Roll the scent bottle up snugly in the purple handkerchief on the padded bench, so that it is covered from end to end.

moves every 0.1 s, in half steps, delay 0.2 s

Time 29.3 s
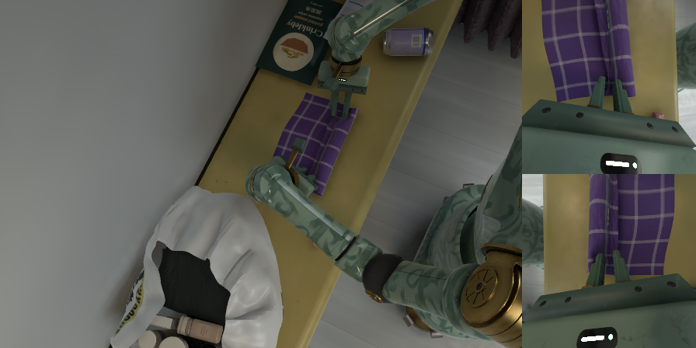C571 R501800379486588455403496522015e575730425 L481800340530589536572504431015e519764275

R502488453481528502500 L552486548513470485497e549520514
R501494451481530502497 L553494550513472485500
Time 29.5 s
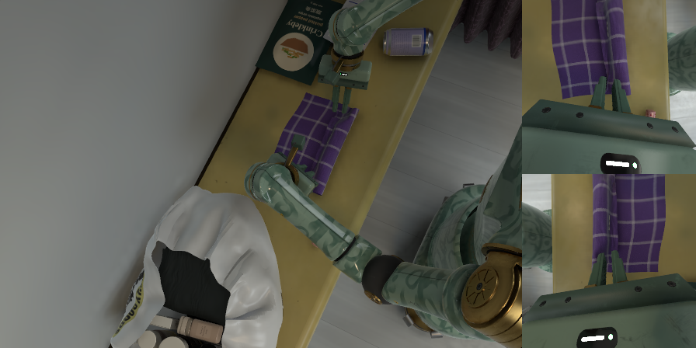C571 R501795377483586453404496528012e577729426 L484796343530587540576504435012e523765276

R501496460486522502500 L543498539510478489500
R500496473490514503500 L530498525508486494500
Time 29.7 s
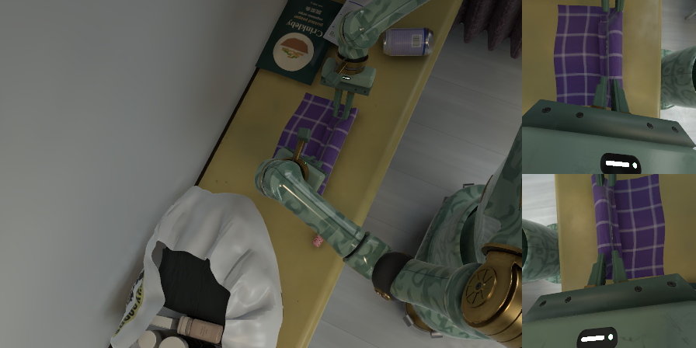C571 R501794372477583449408498538012e579731426 L489795348530583547583502444009e528767278

R499498485494508501500 L515498513505492496500
L507498505
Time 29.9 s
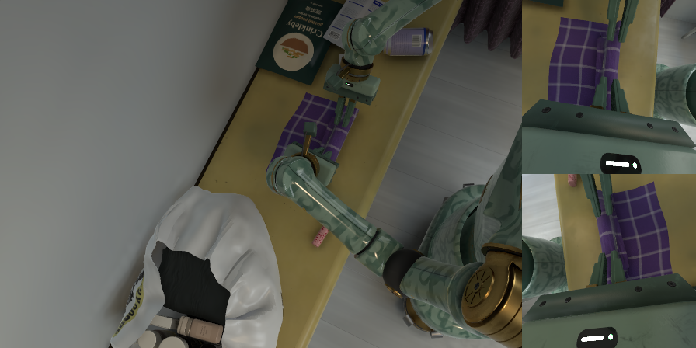C571 R501794368472580447411499545009e580732426 L494795352529580552587500451009e532768278

R501500497498502501500 L504500503
hold
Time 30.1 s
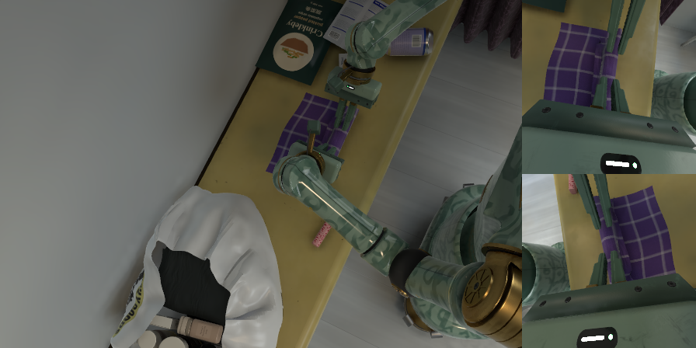C571 R501794367471579446412500547009e581732426 L495795353529579554588500453009e533768279

hold
R500498500
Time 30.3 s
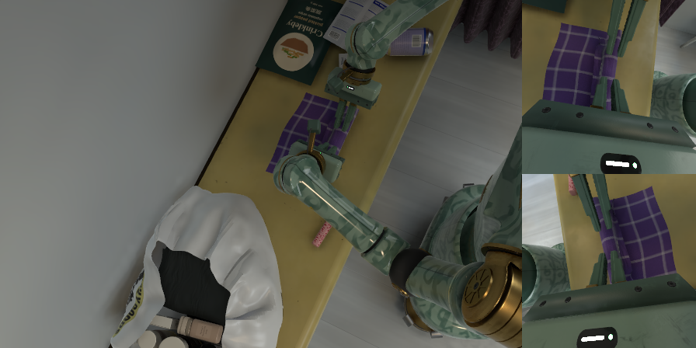C571 R501794366470579446412500548009e581733426 L495795354529579554588500453009e533768279

R499500498 L502500499
R496504491 L511506504500498500500
R494510483500498500500 L520512508
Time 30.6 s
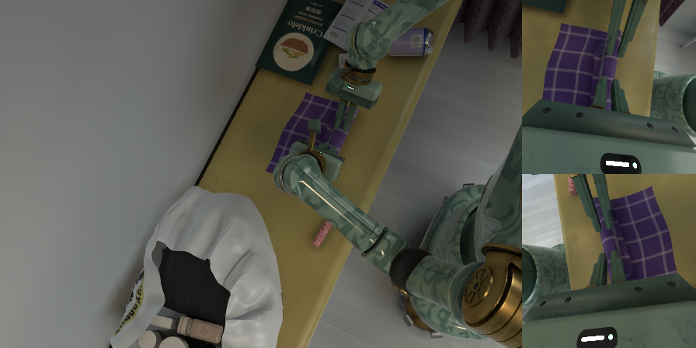C571 R501794366470579446412500548009e581733426 L495795354529579554588500453009e533768279

R497508488 L516522506
L504528505
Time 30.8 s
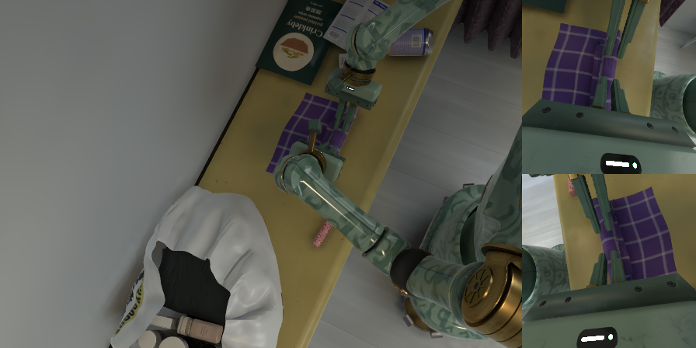C571 R501795365471579446412500548009e580734425 L497796354529579554588500453009e535769279

L490520507
L479512508
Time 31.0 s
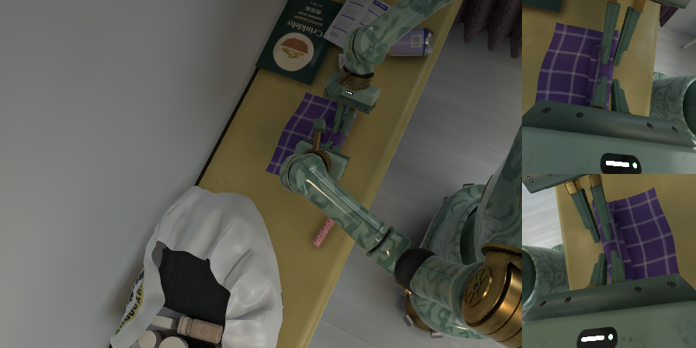C571 R500796364471579446412500547009e579734425 L498798355529579554588500453009e536769279

L473512513
R496502502 L473512513
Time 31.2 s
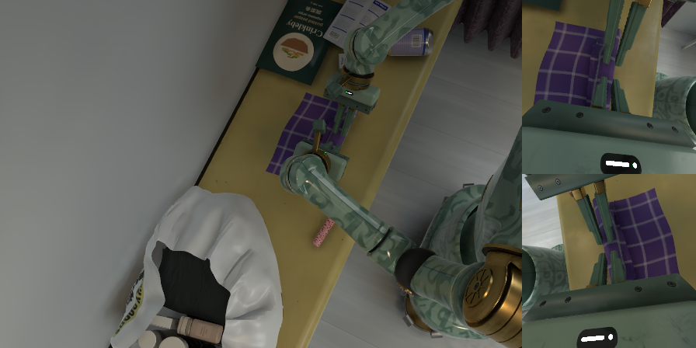C571 R501795364471579446412500547009e579734425 L496799356528579555589501453009e534768280

R487514506 L473510513498498501497
R477526511500502500500 L472508511498496501500
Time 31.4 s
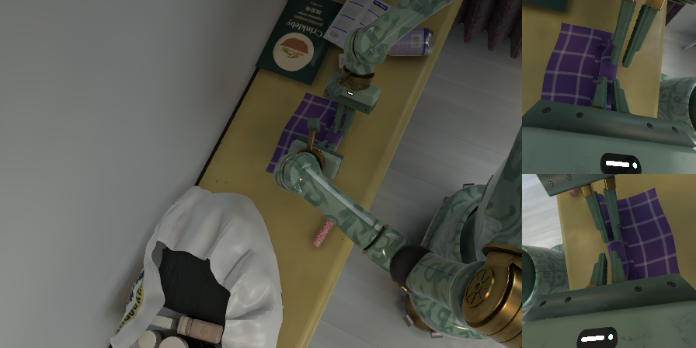C571 R500796364471579446412500547009e579734425 L493799357529579555588500453009e531767282

R471520514500504500500 L473496513498496501506
R472508516502504499500 L478484510498494501500
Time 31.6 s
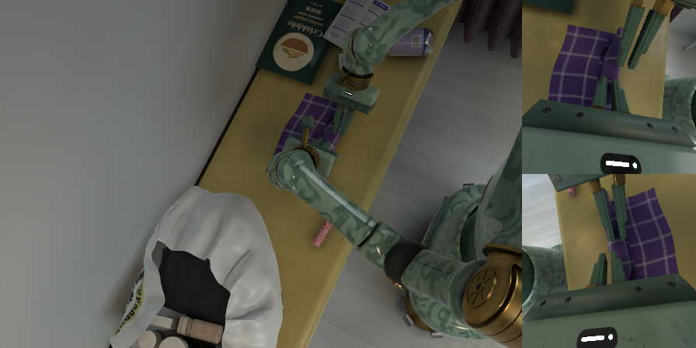C571 R499798365471579446412500547009e578735423 L490799359528578555589501454003e529766283

R475508517502506499500 L505482497498494501500
R475510517502506499500 L530492483500494500500
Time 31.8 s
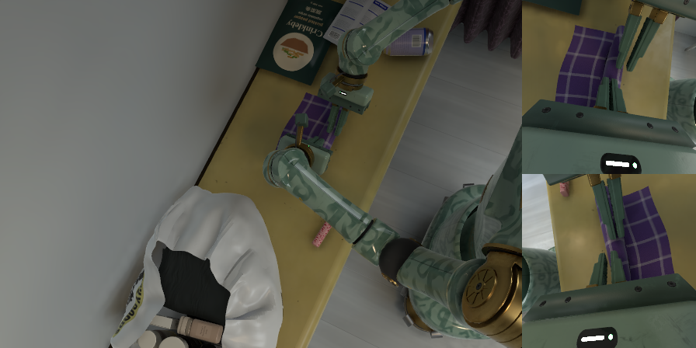C571 R495798367469578446413500549009e576735422 L487798360527579555590500456009e527765284

R475510517502506499500 L518514491500494500500
R473508518502506499497 L487526506500494500500
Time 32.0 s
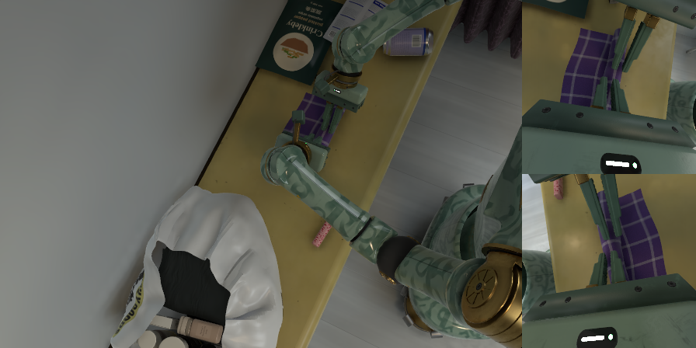C571 R492798368468578446414500551009e575735421 L489796359526579555591500458009e530766282

R473496518501506497500 L471520514500494500500
R478484515502506499507 L472512511498494501500
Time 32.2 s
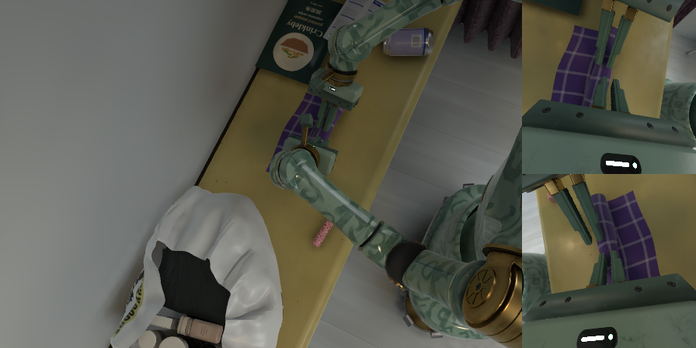C571 R489798370467578447415500552008e573735420 L490798359524579556592500460009e530766282

R500482500502506499500 L475512512497496499500
R526492485502506499500 L478512510497496499500
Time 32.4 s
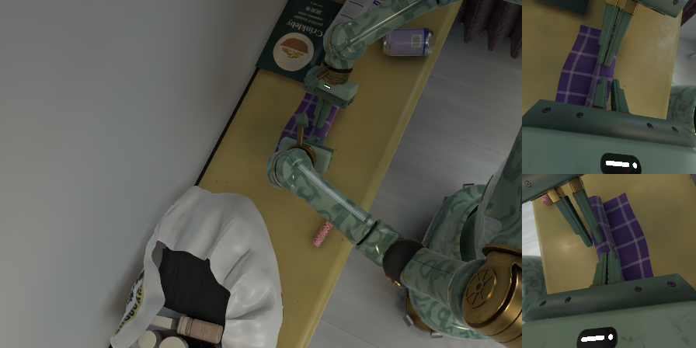C571 R487797371467578448416500554002e572734420 L487799361523578558593501462009e528765284

R529498486500504500500 L487512506497496499497
R516498492 L495512503
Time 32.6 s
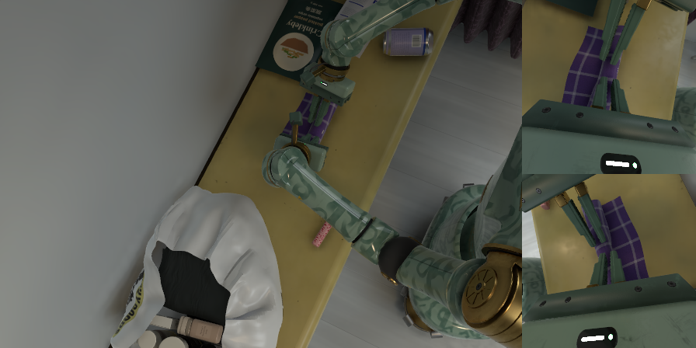C571 R488796371466579449417500556008e574734422 L484799362522579558593501463009e526764285

R507500497 L498512501498500501506
hold
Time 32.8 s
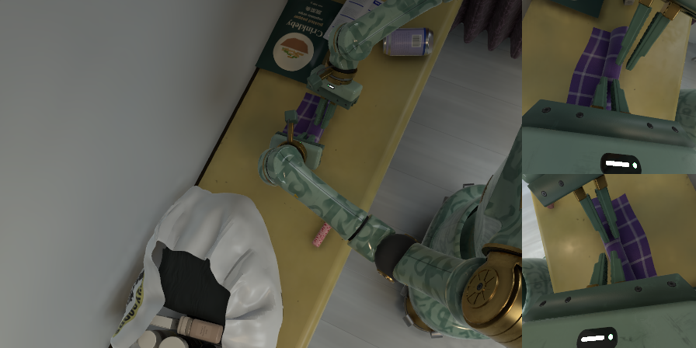C571 R490795370465579449418500557008e575734423 L482799363521579558594500465002e526764285

hold
hold
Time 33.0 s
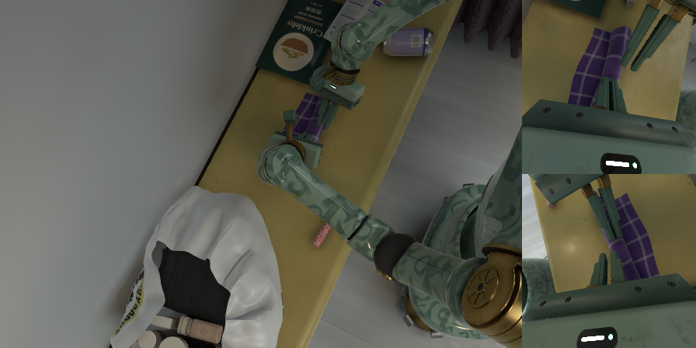C571 R491795369465579449418500557008e575734423 L482799363521579558594501465007e526764285

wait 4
R498502501
hold
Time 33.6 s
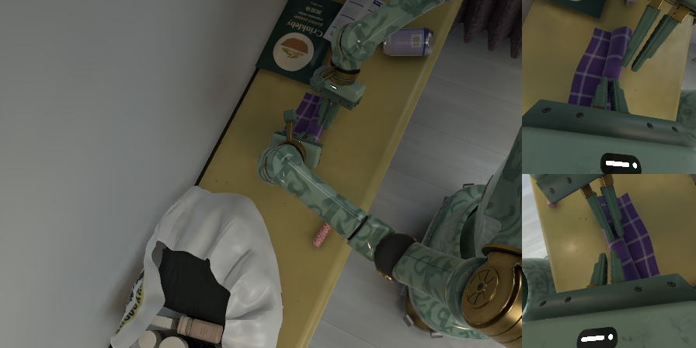C571 R491795369465579449418500557008e575734423 L482799363521579558594501465007e526764285

hold
hold
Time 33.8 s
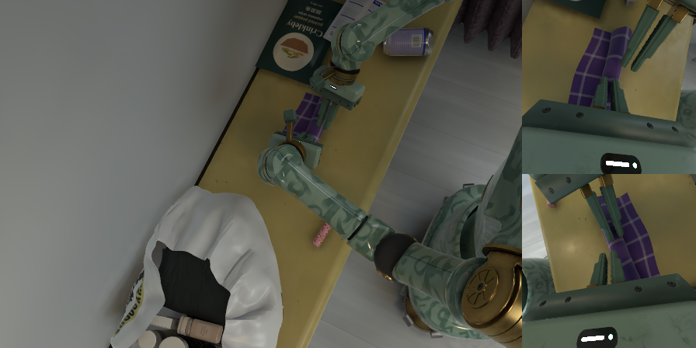C571 R491796369465579449418500557008e575734422 L482799363521579558594501465007e526764285

R485516510500502500500 L489512505497498499500
R468528517500506500500 L477508511497494499500
R465522519500506500500 L472496516498494501500
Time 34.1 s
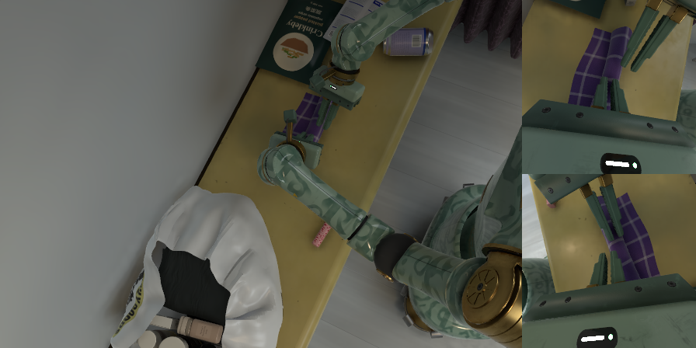C571 R490796369465579449418500557008e575734422 L482799363521579558594501465008e525763286

R473510518502506499500 L479484512498494501500
R477510516502506499500 L506484499500494500500
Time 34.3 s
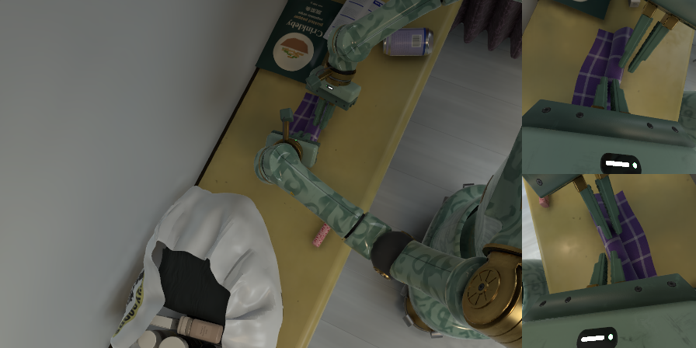C571 R486798371463578450419500559007e572735419 L479799364520579558594500467007e523761287

R477512516502506499500 L527494487500494500500e536520492
R477512516501506497500 L514514493500496500500
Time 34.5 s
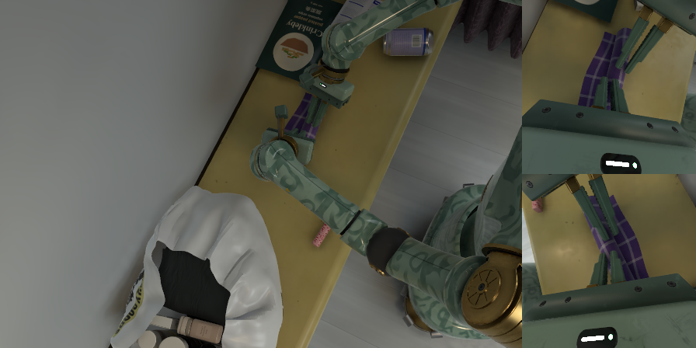C571 R483798373462578451420500561007e571735418 L477797365519579558595500469007e523762287

R477508516501506497500 L487526506500496500500
R475496517502506499500 L473520513500494500500
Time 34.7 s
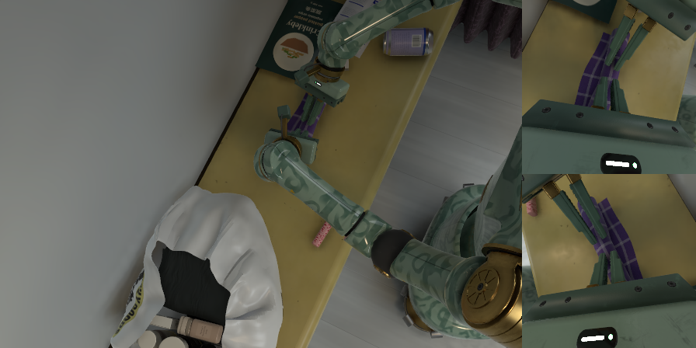C571 R480798374461578451422500562008e569735417 L481797364517579559596500471007e526763287

R480484514502506499500 L472512511500494500500
R506482499502506499500 L475512512497494499500
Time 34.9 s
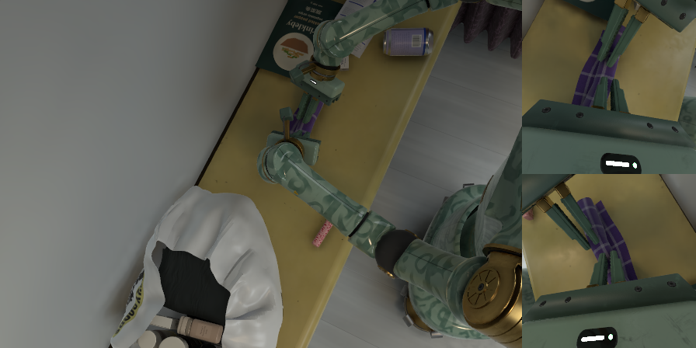C571 R478798376460578452423500564008e567735416 L478799365516579560596501473007e524762288

R529494486502506499500e521488525 L475512512497494499500
R516514492500506500500 L475512512498494501500
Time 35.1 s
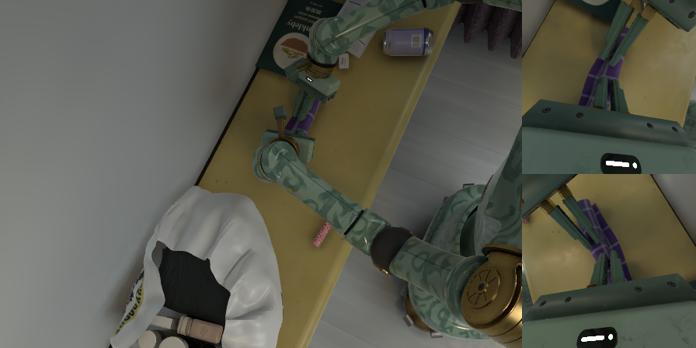C571 R476796377459578453425500566008e568734417 L475799366515578560597501475008e522760289

R487526506500506500500 L475510512498494501500
R475522512 L475498512497494499500
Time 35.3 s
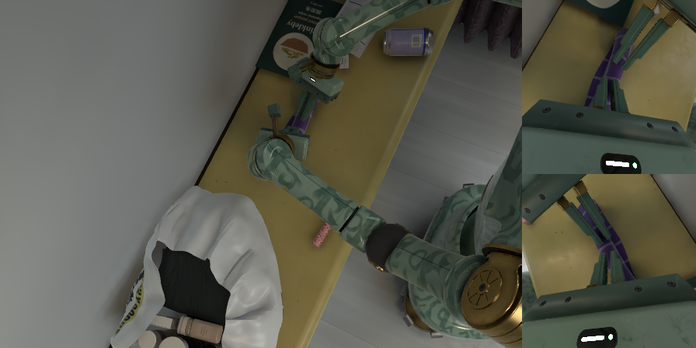C571 R480796375458579455426500567008e569733419 L472798368514578560597500477007e520759290

R474512515500504500500 L477486511498496501500
R474512515501506497500 L485484510500496500500
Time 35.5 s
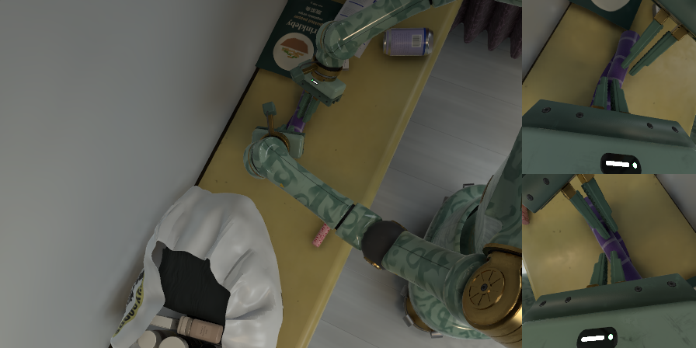C571 R477798376457578455427500569007e568734417 L469798369513579560598500479007e518757292

R477512516501506497500 L493490503500494500500
R477512516502504499500
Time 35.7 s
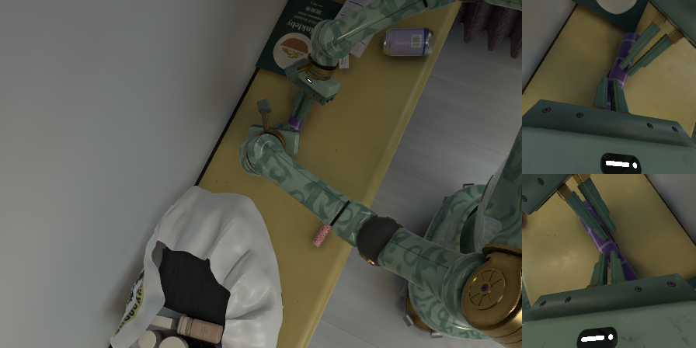C571 R474798378456578455429500570007e566734415 L467797370512579560598500481007e517755293

R478512515502504499500
R487512511 L501500502500498500500
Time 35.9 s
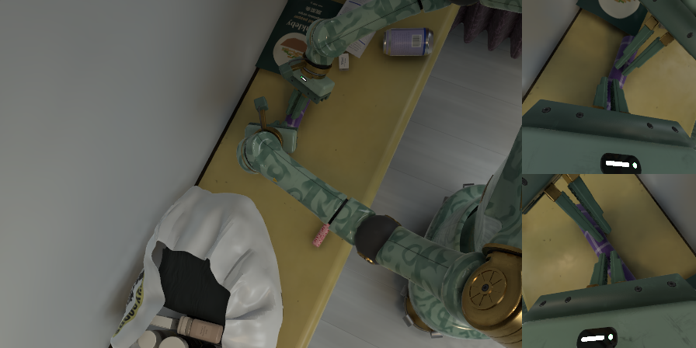C571 R471798379455578456430500571008e564734413 L467796370511579560599500483007e517756292

hold
L500500500
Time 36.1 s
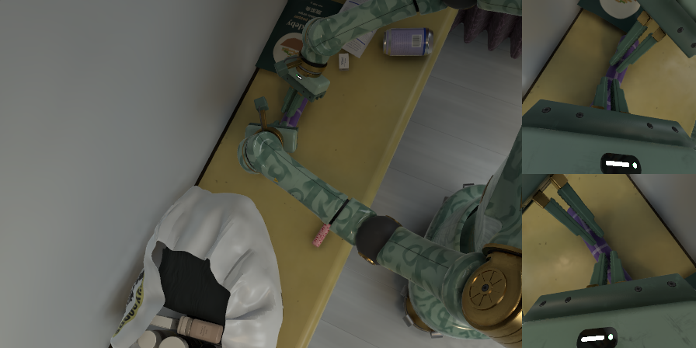C571 R469798380455578457431500572008e563734412 L467796371510579560599500483007e517756292

hold
R505506502 L500496500
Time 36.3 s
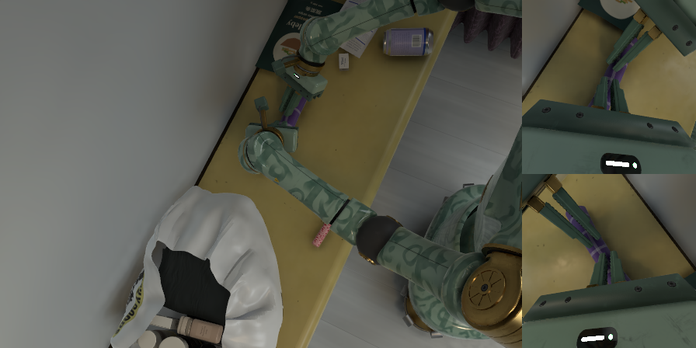C571 R469798381454578457431500572008e562734411 L467796371510579561599500484007e517756292

R505484502 L499472498
R509454505501496497519 L501446493500502500518
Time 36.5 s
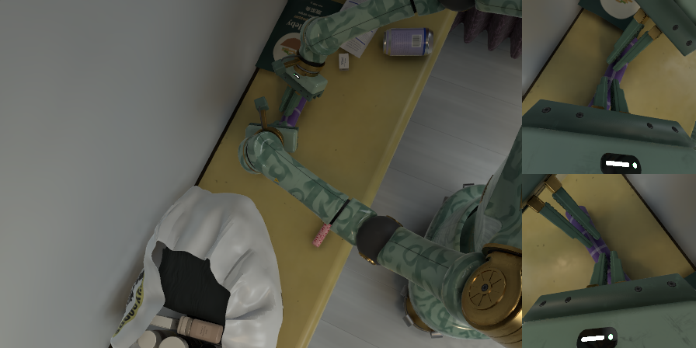C571 R469798381455578457431500572008e563734412 L467796371510579561599500484007e517756292

R530426512502486499500 L508432471500514500500
R554418520502476499540 L514430447500524500526
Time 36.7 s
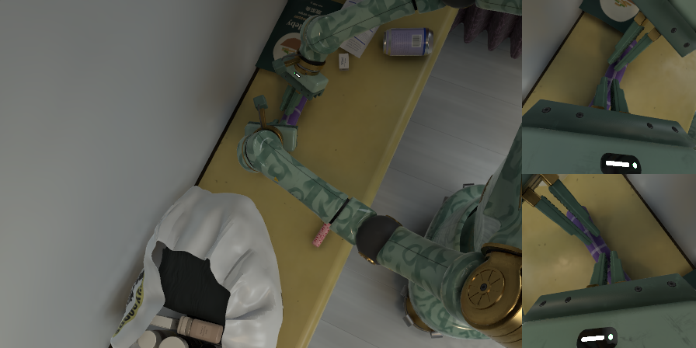C571 R469794381456578457430500572008e563732414 L466790370510579560599500483022e517756293

R571422528500470500522 L515436426500532500500
R577430530500468500512 L516446419499536498511
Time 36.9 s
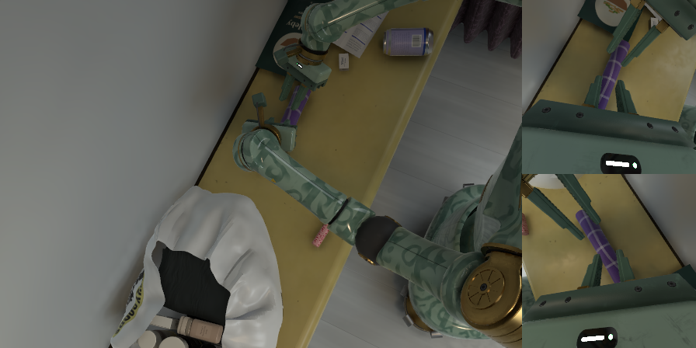C571 R475785384459579454425500566048e567728420 L468783365515579560597501475048e517756291

R566442526500470500500 L513456430499532498500
R549458519497478499500 L508468447500524500500e469496459
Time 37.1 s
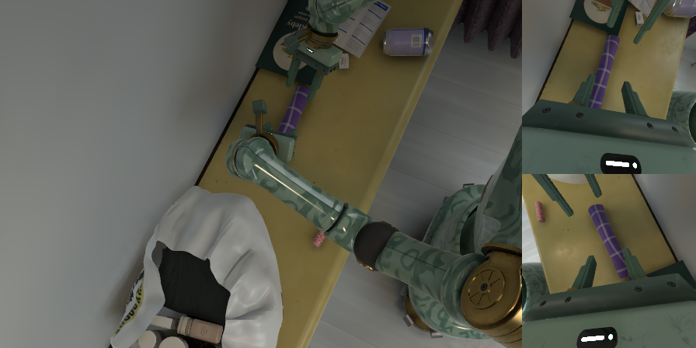C571 R483777387464579450418499557060e573724426 L470777356522579557593501463059e515757288

R527478509497488499500 L506484471e475498467
L504496489499504498500
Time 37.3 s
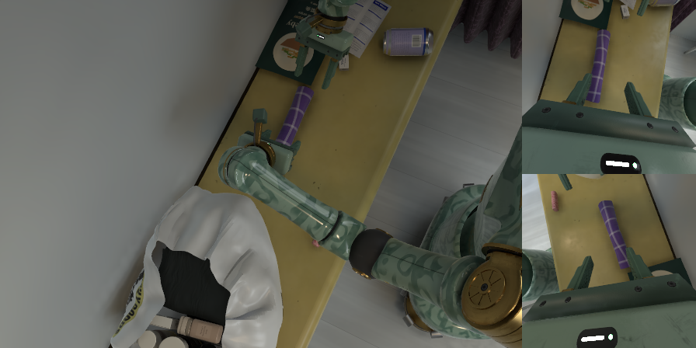C571 R488773389469579447413499550060e577722429 L470773350527579555589501455059e512756284

hold
hold
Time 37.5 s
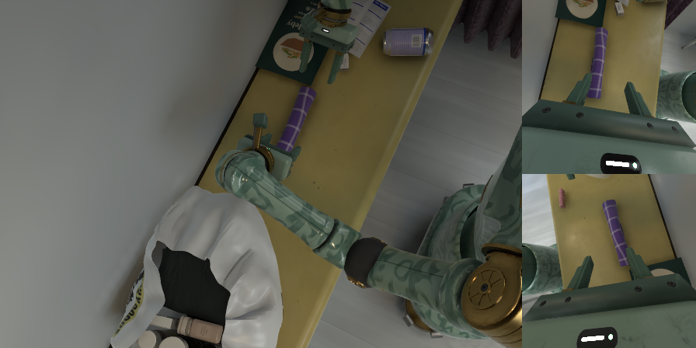C571 R489772389470579446413500548060e577722430 L471772349528579554589501453059e511756282

R502498499
hold
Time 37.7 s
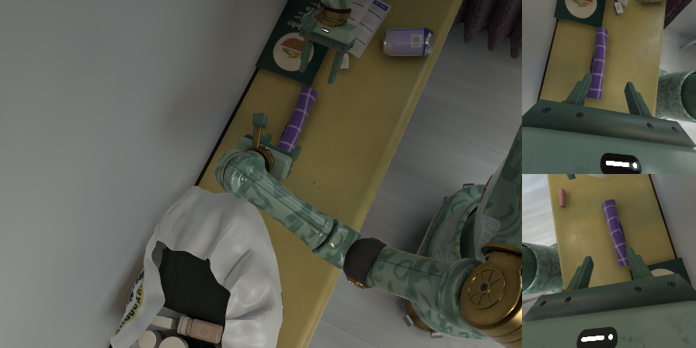C571 R489772389470579446412500548060e577722430 L471772349528579554588500453059e511756282

hold
hold
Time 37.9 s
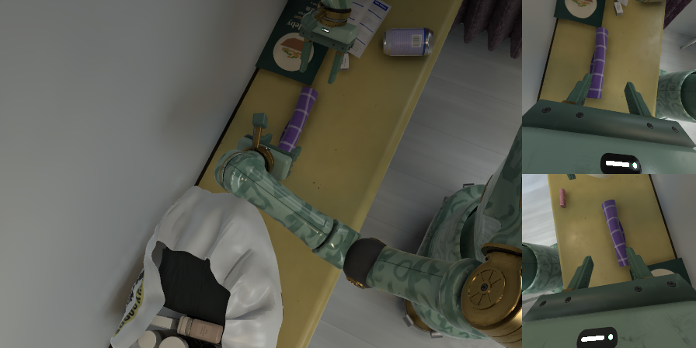C571 R489772389470579446412500548060e577722430 L471772349528579554588500453059e511756282

hold
hold
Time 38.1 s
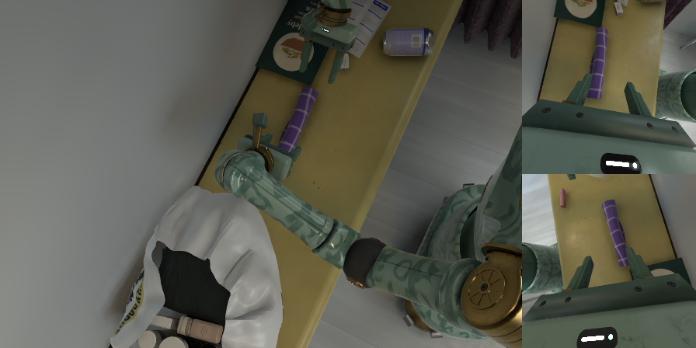C571 R490772389470579446412500548060e577722430 L471772349528579554588500453059e511756282

hold
hold
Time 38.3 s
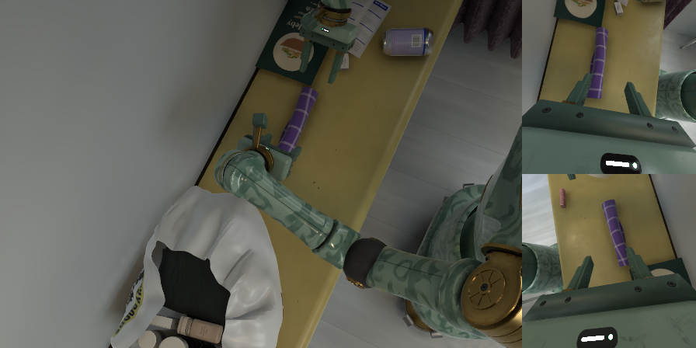C571 R490772389470579446412500548060e577722430 L471772349528579554588500453059e511756282

hold
hold
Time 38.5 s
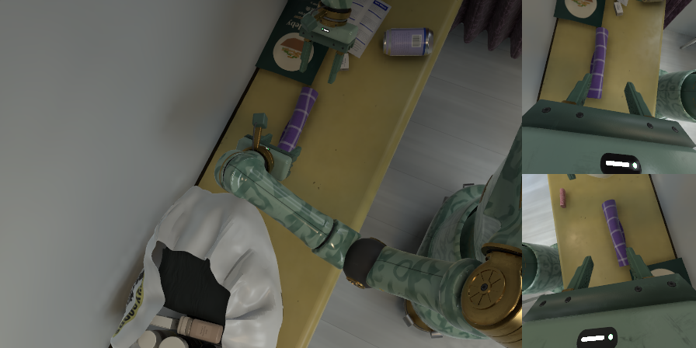C571 R490772389470579446412500548060e577722430 L471772349528579554588500453059e511756282

hold
hold
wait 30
done
